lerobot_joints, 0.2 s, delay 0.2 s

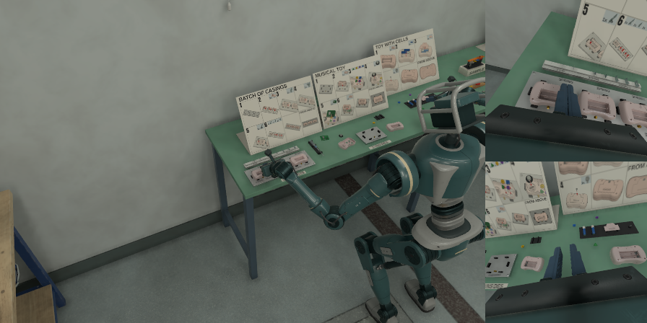R joints 68 95 -63 129 -117 44 39, 473 -356 972, 82 13 -56, 15 -99 -1, 16. L joints 13 35 38 97 -132 78 -25, 493 568 880, 82 3 -57, 4 -100 0, 0. Torso joints 286. Base. Camera -792 1158 2242, 68 -25 -68, -40 -92 -6
{"right_j1.pos": 68.3, "right_j2.pos": 94.6, "right_j3.pos": -63.1, "right_j4.pos": 129.2, "right_j5.pos": -116.6, "right_j6.pos": 44.4, "right_j7.pos": 39.5, "right_grip.pos": 15, "left_j1.pos": 13.0, "left_j2.pos": 35.4, "left_j3.pos": 38.5, "left_j4.pos": 97.1, "left_j5.pos": -131.5, "left_j6.pos": 78.4, "left_j7.pos": -24.8, "left_grip.pos": 0, "t1.pos": 286.2, "forward.pos": 0.0, "left.pos": 0.0, "turn_left.pos": 0.0}

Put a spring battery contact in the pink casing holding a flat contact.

{"right_j1.pos": 68.3, "right_j2.pos": 94.6, "right_j3.pos": -63.2, "right_j4.pos": 129.2, "right_j5.pos": -116.7, "right_j6.pos": 44.5, "right_j7.pos": 39.5, "right_grip.pos": 15, "left_j1.pos": 12.4, "left_j2.pos": 35.3, "left_j3.pos": 38.9, "left_j4.pos": 97.0, "left_j5.pos": -131.2, "left_j6.pos": 78.2, "left_j7.pos": -25.3, "left_grip.pos": 0, "t1.pos": 286.2, "forward.pos": 0.1, "left.pos": -0.2, "turn_left.pos": 0.0}
